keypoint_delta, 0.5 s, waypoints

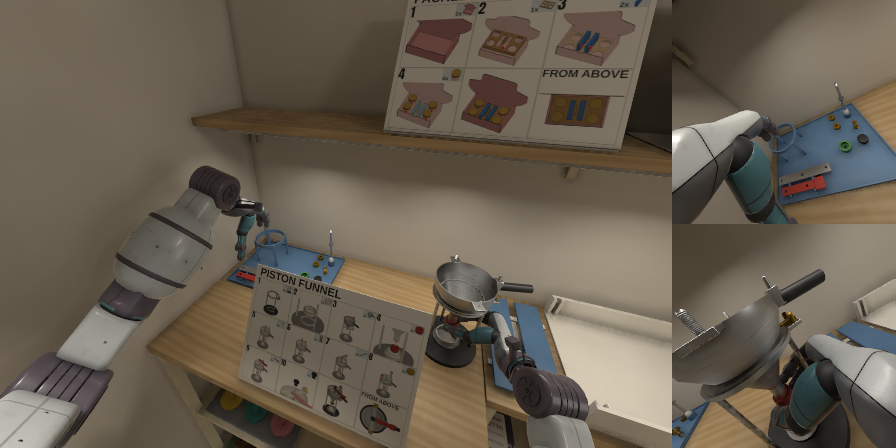R 324 603 474, -62 47 63, 71 0 70, 39, tips 22 28 153, 30 88 155, 6 88 155. L -254 468 671, -7 100 0, -13 -1 -99, 119, tips 22 30 142, 30 -146 143, 5 -146 144. Base. Camera 696, 0 52 85, 100 0 0

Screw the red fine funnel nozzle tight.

R500499500517501516484501483t499502500i500495500m500489500 L500500500t499500500i500500500m500500500 B500500500
